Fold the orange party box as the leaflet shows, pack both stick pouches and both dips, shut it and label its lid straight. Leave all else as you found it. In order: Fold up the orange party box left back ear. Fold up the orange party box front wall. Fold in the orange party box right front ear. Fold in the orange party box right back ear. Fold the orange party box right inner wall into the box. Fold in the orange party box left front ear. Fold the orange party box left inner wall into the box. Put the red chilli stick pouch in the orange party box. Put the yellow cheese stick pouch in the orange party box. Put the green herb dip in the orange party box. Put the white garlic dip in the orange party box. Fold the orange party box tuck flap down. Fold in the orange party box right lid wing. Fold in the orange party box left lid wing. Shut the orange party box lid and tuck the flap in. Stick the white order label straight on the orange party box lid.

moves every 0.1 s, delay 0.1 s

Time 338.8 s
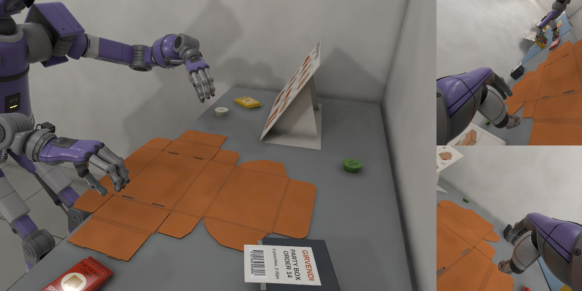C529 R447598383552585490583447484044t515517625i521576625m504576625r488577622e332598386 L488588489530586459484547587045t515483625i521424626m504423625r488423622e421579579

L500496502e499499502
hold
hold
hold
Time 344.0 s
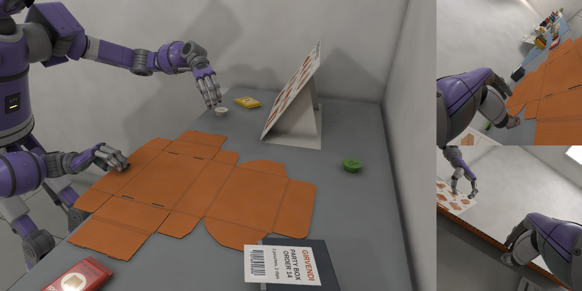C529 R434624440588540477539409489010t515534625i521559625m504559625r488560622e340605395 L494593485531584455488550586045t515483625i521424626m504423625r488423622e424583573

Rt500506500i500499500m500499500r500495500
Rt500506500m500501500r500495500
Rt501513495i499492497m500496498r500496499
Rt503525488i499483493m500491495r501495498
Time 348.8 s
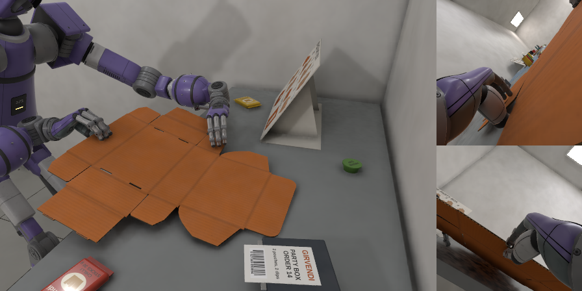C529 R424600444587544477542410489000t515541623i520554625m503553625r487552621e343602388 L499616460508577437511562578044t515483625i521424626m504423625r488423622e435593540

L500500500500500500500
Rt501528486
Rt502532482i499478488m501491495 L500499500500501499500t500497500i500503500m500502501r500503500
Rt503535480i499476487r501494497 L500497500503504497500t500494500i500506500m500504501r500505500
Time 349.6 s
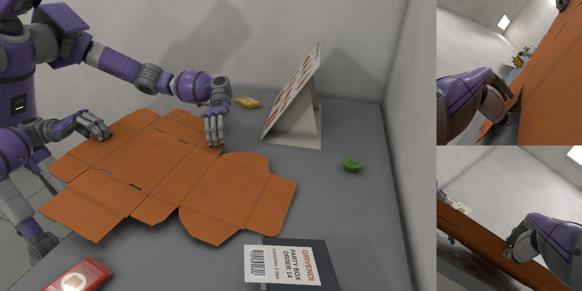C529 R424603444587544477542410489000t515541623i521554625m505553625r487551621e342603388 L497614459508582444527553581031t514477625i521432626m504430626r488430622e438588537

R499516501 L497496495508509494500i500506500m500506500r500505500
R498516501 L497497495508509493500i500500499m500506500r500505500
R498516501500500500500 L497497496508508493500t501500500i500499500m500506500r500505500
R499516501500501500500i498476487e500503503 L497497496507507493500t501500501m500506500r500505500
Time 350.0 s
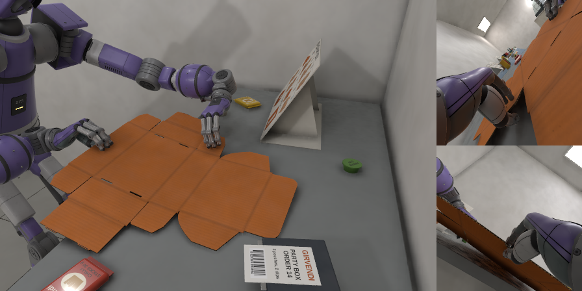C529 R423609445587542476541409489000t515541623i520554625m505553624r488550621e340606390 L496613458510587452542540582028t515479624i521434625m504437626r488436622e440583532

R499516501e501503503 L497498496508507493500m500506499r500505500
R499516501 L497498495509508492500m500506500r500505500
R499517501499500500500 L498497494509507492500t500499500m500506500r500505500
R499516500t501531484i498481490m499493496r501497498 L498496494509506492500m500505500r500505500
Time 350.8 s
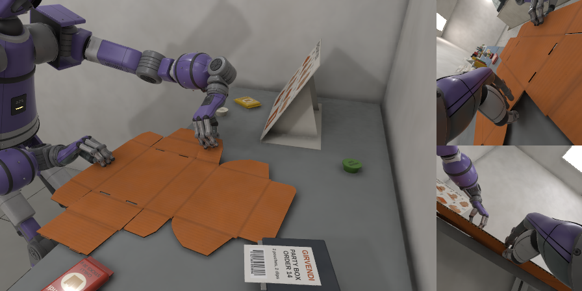C529 R422622445588540474539409489000t515540624i523553625m504553625r488551621e339609393 L495611454522593472561509579010t516469623i521440624m504448624r488445622e443575527

Rt501533483i497482491m500492496r501495498 L497499490510505492500t504469484m501510494
Rt503536480i497479489m501490495r501494497 L498500490510505493500t502477489i500515494m501512494r500503500
Rt503537478i496478488m501489494 L498501491510505493500t502477489i500517493m501514493r500504500
Ri498476487 L499502494507503495500t501475487i499519492m500515493
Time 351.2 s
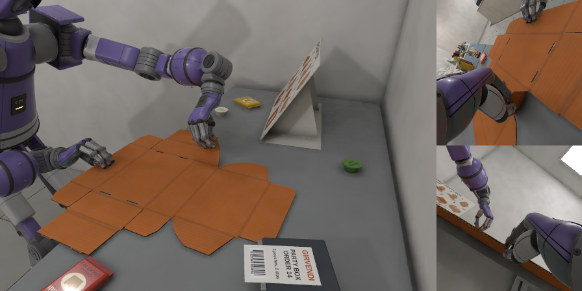C529 R422623445588539473537408489000t515541624i521554625m504555625r487553621e339610394 L494610450530594483567492574000t518460621i521444623m507448624r488447622e443571521

R500503500 Lt501471484i498519491m498515492
Lt500469483i496521490m501512494r500502500
Lm501509496r500502500
Lm500511495
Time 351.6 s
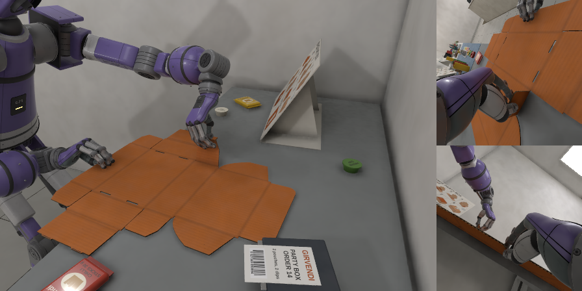C529 R422623445588539473537408489000t515541623i521554625m505555625r487553621e339610394 L493609449533593485568487572000t521461622i522446623m505452623r488450622e443570519

R501500500500500500500
hold
Lt497468482i498518491m500511493
hold
R501500500500500500500
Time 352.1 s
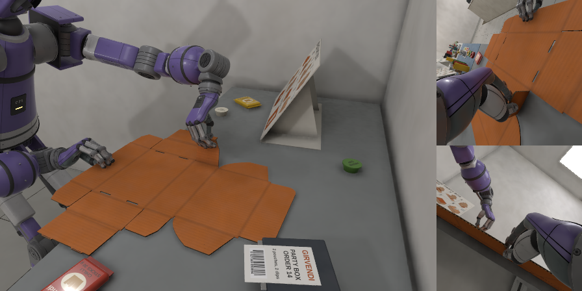C529 R422623445589537472536407490000t515541623i521554625m505554624r487552621e339610394 L493609449533593485568487572000t521461622i522446623m505452624r488451622e443570519

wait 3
Rt503535480i498478488m500490495
Rt501518493i499489496m500495498r501497499 Lt496468483
Rt500499500i501500500m501500500r500501500
Ri501501500m501501500
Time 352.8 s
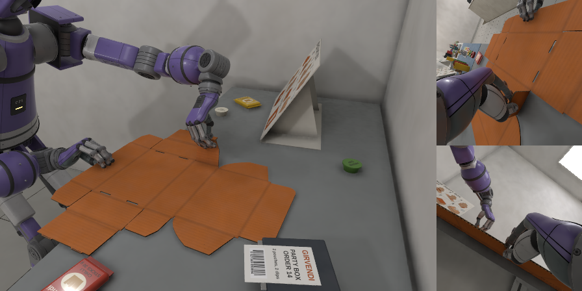C529 R422622445589537472535407490000t515540624i521554625m504554624r487552621e339610394 L493609449533593485568487572000t521461622i523446623m505452624r488451622e443570519

Rt500499500i500502500m500502500r500502500
Rt500500499i499502500m500503500r500503500 Lt495468482
Rt500498499i500504500m500504500r500504500
Rt500490500i500510500m500509501r500510500
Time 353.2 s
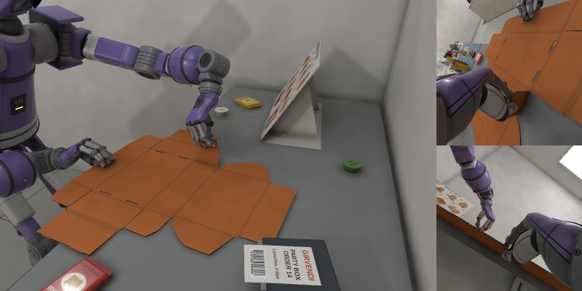C529 R422623445589537472536407490003t515538624i522556625m505556625r487554621e339610394 L493609449533593485568487572000t521461622i523446623m505452624r488451622e443570519

Rt500482500i500515500m499514501r500514501
Rt500480500i499518500m499517500r500517501
Rt500481500i499518500m500517500r500518501
Rt500483500i500518500m500519500r500520500 Lt494468482
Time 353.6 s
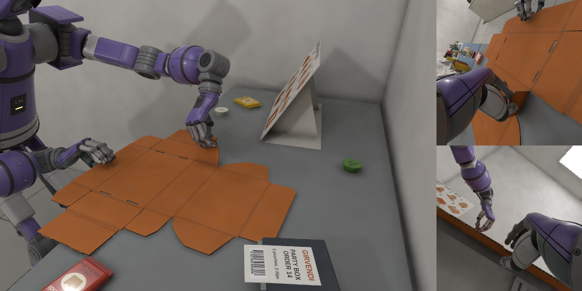C529 R422623445589537472536407490038t515520624i521573625m504572625r487571622e339610394 L493609449533593485568487572000t521461622i523446623m505452624r488451622e443570519

Rr500515500
Ri500507500
hold
hold
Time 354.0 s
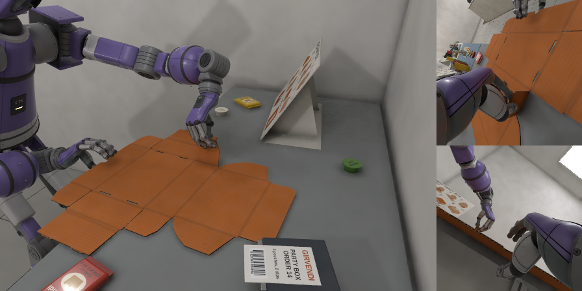C529 R422623445589537472536407490068t515506624i521588625m504588625r487588622e339610394 L493609449533593485568487572000t520461622i523446624m505452624r488451622e443570519

Lt493469482
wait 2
R494501503502501504500
R485502508503502507500
R481495511503503507500
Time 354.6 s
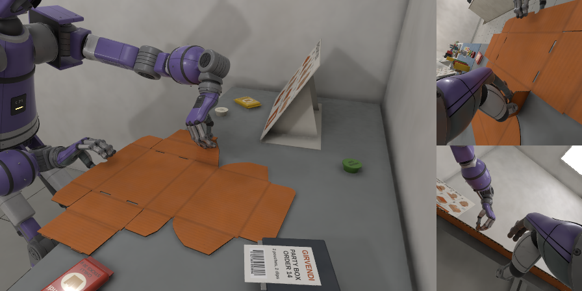C529 R420623446587541472539409488068t515505624i521588625m504588625r487588622e338611395 L493609449533593485568487572000t520461622i523446624m505452624r488451622e443570519

R483484510503503507500 Lt492469482
R498475503503502510500e506499500
R518470492504501512500e518489492
R534474484505499514500e524482486
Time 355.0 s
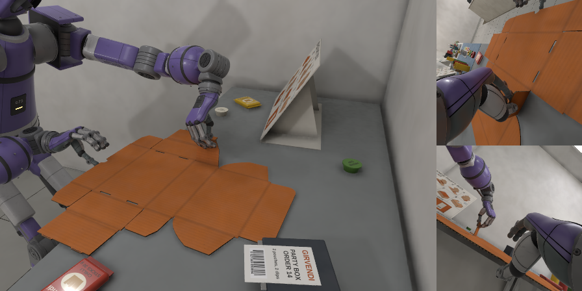C529 R416616449580553472550415482068t515505624i521588625m504588625r487588622e337612396 L493609449533593485568487572000t520461622i523446624m505452624r488451622e443570519

R544484479505497515500e525477484
R543492479505497516500e524476485
R538496481506498518500e523475487
R530499486506498519500 Lt491469482i497519490
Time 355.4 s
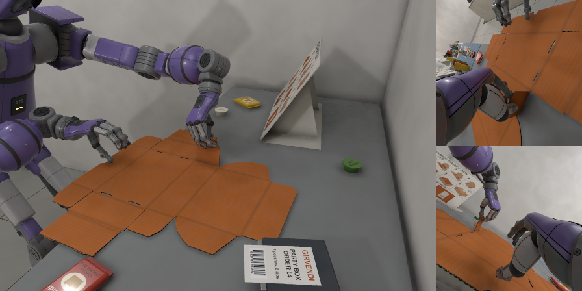C529 R434610440563575480571433478068t515505624i521588625m504588625r487589622e350601389 L493609449533593485568487572000t520461622i523446624m505452624r488451622e443570519

R526500488505497519500
R524501489505497519500
R523501490506498518500
R523502490506498519500
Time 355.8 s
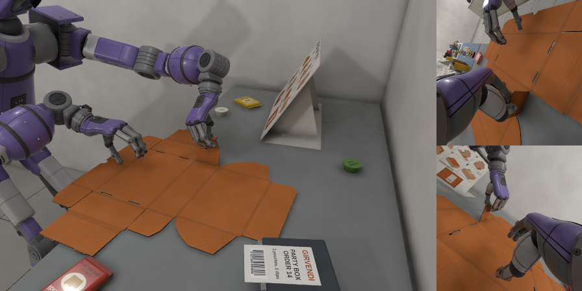C529 R444611435541590488587457476068t515505624i521588625m504588625r487589622e358593387 L493609449533593486568487572000t518460622i520446623m505452624r488451622e443570519

R522503490506498519500e521479499
R519506489506498519500
R516510488505499519500
R513514488505500518500
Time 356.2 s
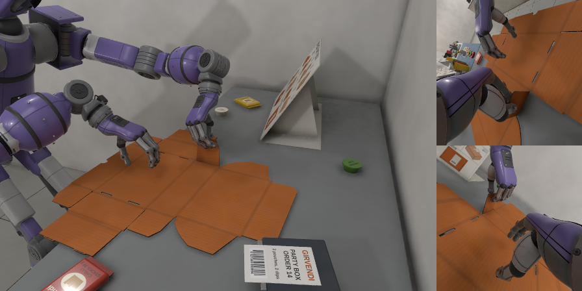C529 R450613432518598495595482476068t515505624i521588625m504588625r487589622e364587387 L493609449533593486568487572000t518460622i520446623m505452624r488451622e443570519

R510515489504500515500
R506515492503500510500
R503513496501500505500
R501511499
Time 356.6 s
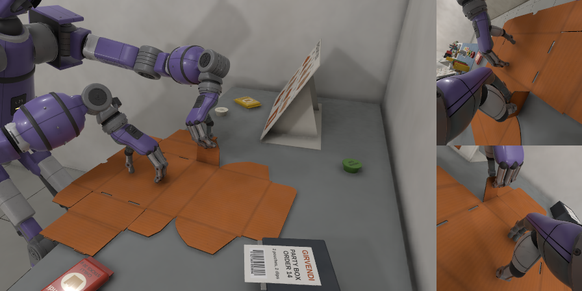C529 R453620428498600501597502476068t515505624i521588625m504588625r487589622e370585389 L493609449533593486568487572000t518460622i520446623m505452624r488451622e443570519

R500512500
R500513500 L502505501
hold
R499512500m500502501
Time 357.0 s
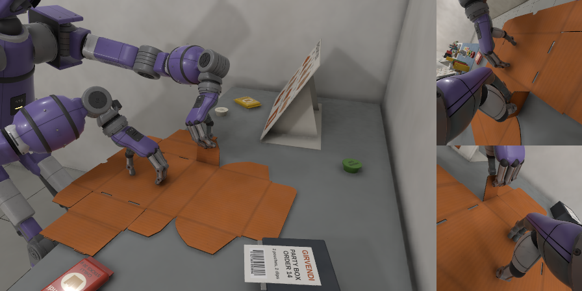C529 R453620428501600500597499476067t515505624i521587625m504587625r487589622e369585390 L493609449533593486568487572000t518460622i520446623m505451624r488451622e443570519

Rt500500501i500502501
Rm500503502
Rt500501501i501503501m500504502 L498502500498496499500t492470483i499520489m500513492
Ri501503500 L492498499493490496500
Ri501504500 L487495501490486495500
Rm500505501 L484494503488485495500i498519490
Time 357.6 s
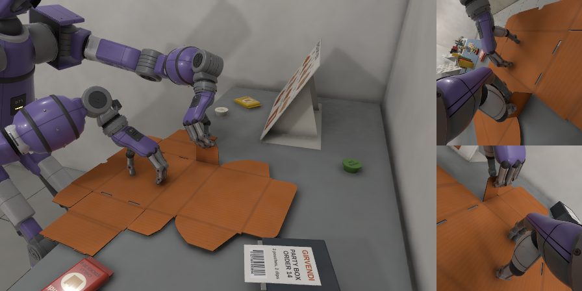C529 R453620428501600500597499476067t515505625i521586626m504586625r487589622e369585389 L490608449540590482558490581000t517460622i521447623m505451625r488451622e443576529

Rm500506501 L482496504488486495500
Ri501505499 L481497506488487495500i498517491
Ri501506499m500507501 L480499508490491494500i498516492r501506497
Rt502502500i500507499 L479501509493496493500
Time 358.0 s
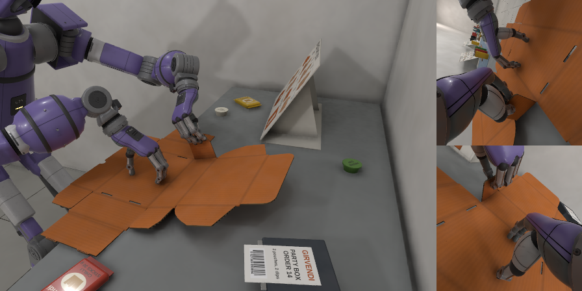C529 R453620428501600500597500477068t513503624i522587625m505585625r487589622e369586390 L484607451552582477542498591000t513461622i520449623m506450625r487450622e438585545

Rt503503500m499508502 L479504508495499493500
Rt504504500m499509502 L479507508496500494500t500469483i501517491m500516491
Rm499510502 L480511508498500497500
Rt504505500i500498500m499511502 L481515507501499500500
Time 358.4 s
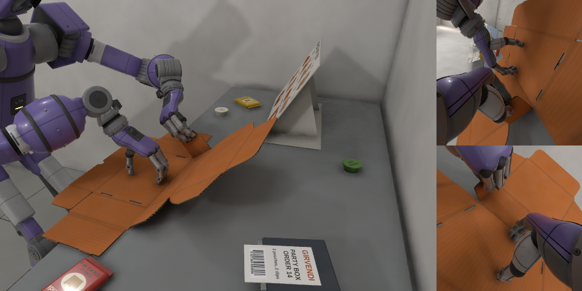C529 R453620428500600500597500477071t513503624i521592625m505585624r487589622e369585390 L477608454560575473541499591000t509462622i520450622m505450625r487451622e435588553

Rt504505500i500497500m498512502 L483519505505497502500t505467483i499513493m501515491
Rt505505500i500496500m498512502 L485523503509495504500
Rm498512502 L489521501509495504500t509467483
Rt504504501m497512503 L497516501
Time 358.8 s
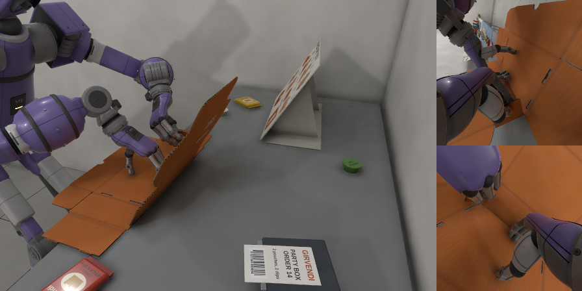C529 R453620429500600500597500477068t515505624i521589625m505587624r487589622e369585390 L470612456561576480537494593000t506462621i520449623m504451625r487451621e433590555

Ri500499501m497512502 L501513501t511467483i500515492r501504498
Rm497513502
Lt512466483m501515491
Lt511470486i500510494m501512492r500498501
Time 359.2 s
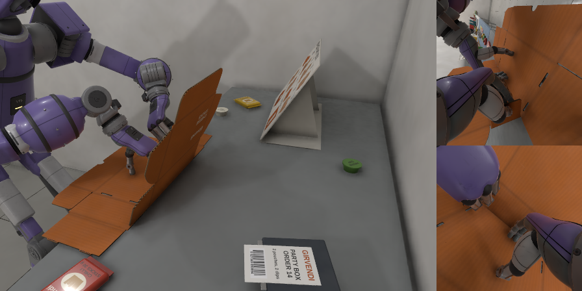C529 R453620429500600500597500477067t516506624i521588626m504588625r487589622e369585390 L469613456562577482536492593000t507462622i520449623m504451624r488452621e433590555

Rm498513502 Lt508483496i500509495m501508494r499490502
Ri499500500 Lr500488502
Lr500482505
Rt502502500 Lt504481495m499506496r499482504
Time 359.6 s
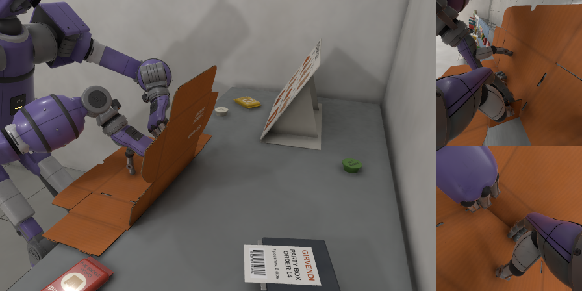C529 R453620429501600500597499477067t516506625i521588626m504588625r487589622e369585390 L469613457561577483536492593000t511464624i522451622m507452622r487442623e433591555

Lt504481495i499507496r498481503
Rt501502500 Lr498481501
Lt504482495m499505496r498481500
Lr498481499
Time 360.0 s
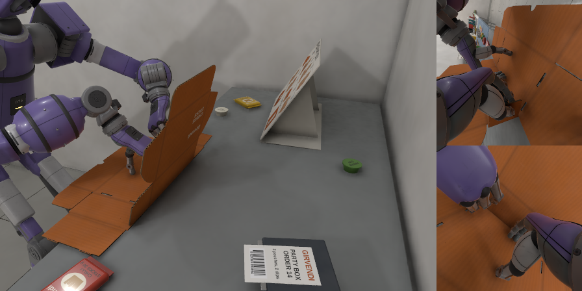C529 R453620429501600500597499477068t516506624i521588626m504588625r487589622e369585390 L469614457561578484536492593000t511464625i522451621m506452622r485418627e433591555

Rm499512502 Lm499504497r498481497
Rt501501501 Lr498481496
hold
Rt500501500
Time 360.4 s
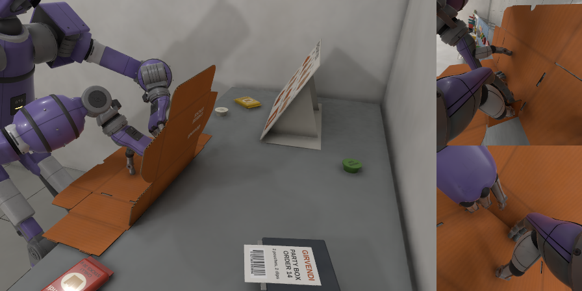C529 R453620429501600500597499477068t516506625i521588626m504588625r487589622e369585390 L469614457561578484536492593000t511464625i522451621m505452621r483392623e433591554

Rt500499500m499511502
Rt499505500i500497500m500501501
Rt500513500i500492500m500497500
Rt500517499i500491500m500496499 L502506499503499505500
Rt500515499i500494500 L503506499508497510500
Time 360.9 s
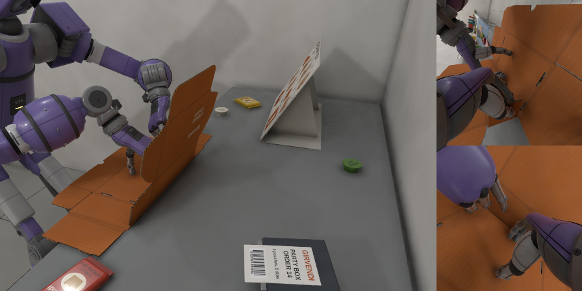C529 R453620428500600500597500476064t516507625i521586626m504587625r487589622e369585390 L469614457559579485535491593000t510465625i522452621m505452621r482390623e433590554

Rt500510499i500496500m500498500 L503507498511496513500
Rt500503500i500498500m500501501 L502507498512496514500
Rt499499500i500499500 L502508499512495515500
Rt499497500i500501500m500503500 L502508499512495515500
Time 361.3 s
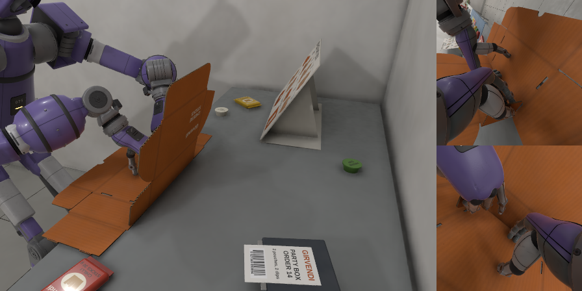C529 R453620428500600501597500476057t516513624i521585625m504584625r487589622e369585390 L469615457544590502532482593000t510465625i522452621m505452620r482390623e438587544

Rt499496500 L501508499511496514500
L501509500510497512500
Rt499495500i500502500 L501511500507497508500
L501512500t504482495m500505497r499492496
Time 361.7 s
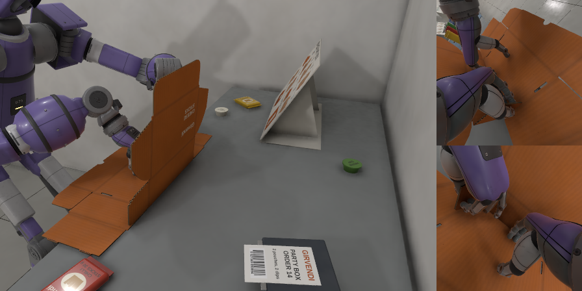C529 R454620428500600501597500476058t516513624i521585625m504586624r487589622e369585390 L469617457530594516531475592000t511464625i522452621m505451620r482390623e440584536

Rm500502501 L502514501t504483495i498507496m500506496
Rt499494501 L502515501t504483496m500506496
L503516501i499507496m500506496
L503517501i499506496m500505496
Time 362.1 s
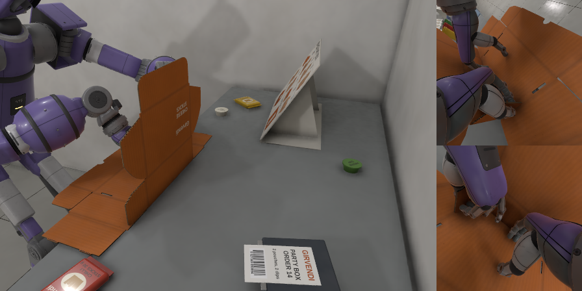C529 R453620428500600500597500476058t516513624i521586625m504587625r487589622e369585390 L468619457529594516530475592000t512465626i521453619m505452619r481383619e439585536

Rt499493500i500501500 L503516502t505483496i499507496m500505496
L504515502
Lt505483496m500505496
Lt505483496
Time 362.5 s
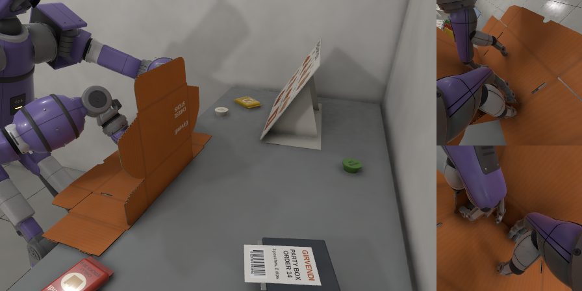C529 R453620428501600500597499476059t516514624i521587625m504587625r487589622e369585390 L468620457530594515530476592000t514466626i524454619m504453617r482382619e439586537

Lm501505495r501499501
L503516503
L503517503m501506494
Lr499497497
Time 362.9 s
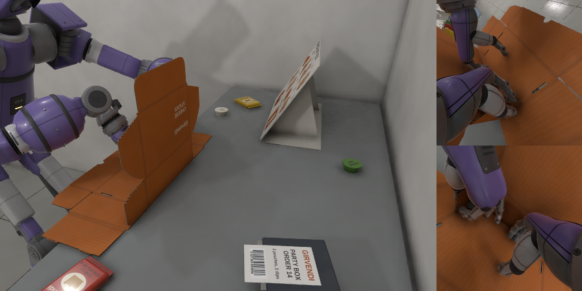C529 R453620428501600500597499476059t516514624i521587625m504587625r487589622e369585390 L468620457529594514530477592000t514466626i524454619m506453616r482381620e439586537

hold
hold
R500501499t499492500m500501500r500501500 Lm498506495r500503501
R499489499500500502500t499488501i500505501m500506500r500505500 L503518502
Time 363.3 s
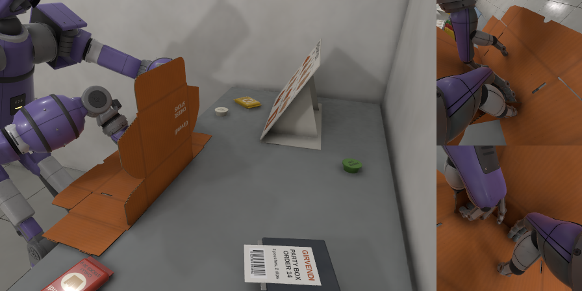C529 R453620428500600500597500476060t516513624i521588625m504588625r487589622e369585390 L468620457529595514530477592000t514466626i524454619m507452615r481378617e439586537

R497481500499498495500t499484500i500512500m500511500r500511500 Lm498506494
R493479502498496488500t500483499i500514500m500515500r500511500e485496487 L502518503503500501500m498505494r500501501
R489485504497496484500i500508500r500510500e479501486
R487489505496496483500i500505499r500507500
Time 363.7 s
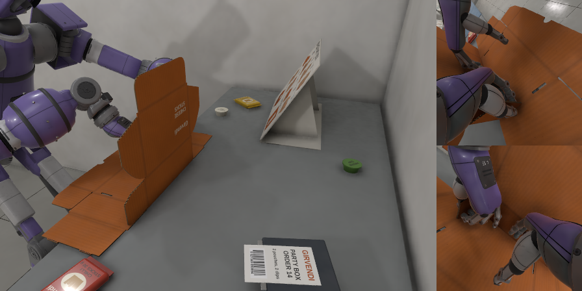C529 R450612429511599498597489480093t515493624i521601625m504601626r487599622e367584387 L468620457529595514530477592000t515466626i524454619m506452614r481382619e439586537

R484493508496498482500m500502500
R482496510496501482500 Lm498505495r501500500
R480499512496503482500
R480500512496503482500 Lm498505495
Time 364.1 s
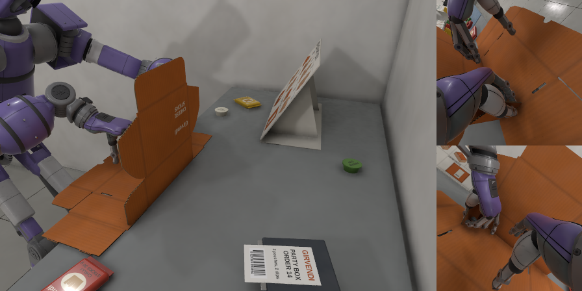C529 R444609432537592492591462482096t515489624i521600626m504604625r487605622e357588383 L468620457529595514530477592000t515466626i524454619m506452613r481382619e439586537

R479500513496504482500 Lm498505495r502500500
R478500514496504482500e483521508 Lm498505494
R475502517496504483500e484523511
R470505520496504483500e483527516
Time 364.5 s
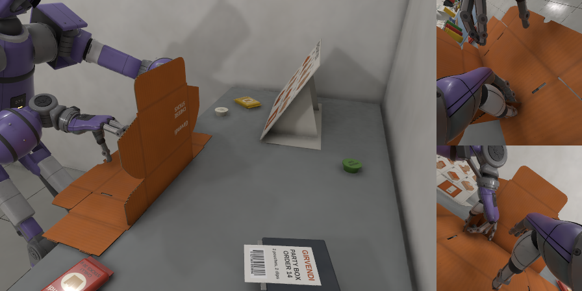C529 R433607439562577483574436481096t515489624i521600626m504604625r487605622e347600387 L468620457529595514530477593000t515466626i524454619m506453611r482382619e439586537

R464509526496505485500e483532523
R460512530496506487500e483533528
R459513531496505488500e483532531
R460516530496505489500e482529531
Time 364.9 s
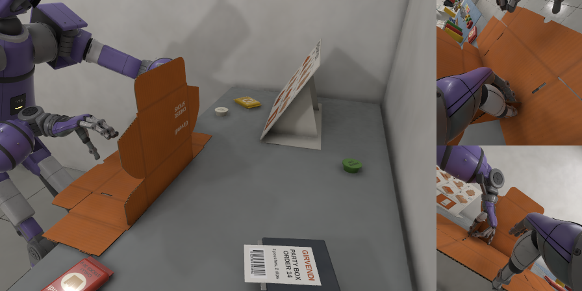C529 R418610449574563475559422480096t515489624i521600626m504604625r487605622e341610395 L468620457529595514530477593000t515466626i524454619m506453610r482382619e439586537

R469526524497504492500e483522525
R480537517497503494500e484514518
R490548509498502496500e487508511
R498553503499500498500e492505508
